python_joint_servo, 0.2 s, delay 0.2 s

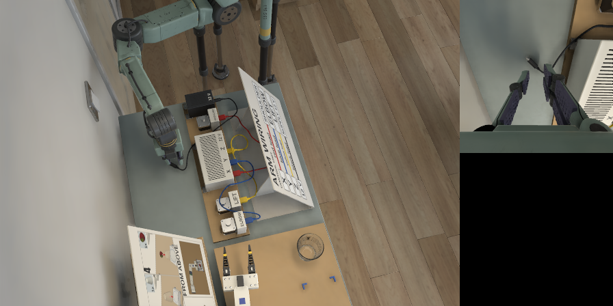R joints 49 101 -85 89 101 -95 13, 779 -31 72, 0 1 -100, -47 88 1, 27. Torso joints 571. Base. Camera 1357 334 1504, -40 -12 -91, -23 97 -2
arm.servo_j([0.848, 1.756, -1.482, 1.547, 1.760, -1.658, 0.227])
arm.gripper.move(0.027)
torso.move(0.571)
base.move(0.000, 0.000, 0.000)

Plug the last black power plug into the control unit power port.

arm.servo_j([0.828, 1.723, -1.455, 1.544, 1.722, -1.686, -0.312])
